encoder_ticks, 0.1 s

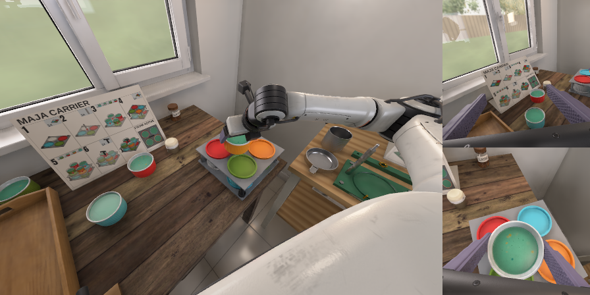R joints 75 61 -75 129 -127 86 74, 497 -255 181, 56 -8 -82, -14 -99 0, 103. L joints -17 22 83 143 -75 88 -22, 312 377 339, 91 -36 -22, -37 -93 -1, 128. Torso joints 336. Base. Camera 144 -33 546, 64 -29 -72, -41 -91 0
2905,2737,1197,3510,598,3032,2889,103,1850,2302,2988,3679,1197,3046,1803,128,336,0,0,2048

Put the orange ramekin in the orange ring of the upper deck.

2886,2828,1207,3519,603,3003,2880,91,1850,2299,2988,3679,1196,3047,1800,128,337,0,0,2048
